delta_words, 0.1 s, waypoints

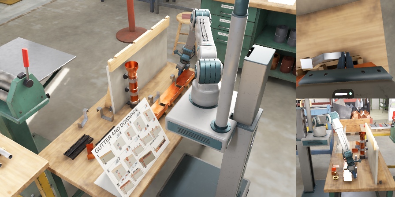R 182 1182 1700, -20 97 17, 63 0 78, 4. Base. Camera 1211, -2 64 77, 100 4 0

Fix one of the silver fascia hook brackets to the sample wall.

R up 32 tipaway 0 close 4 B500500501
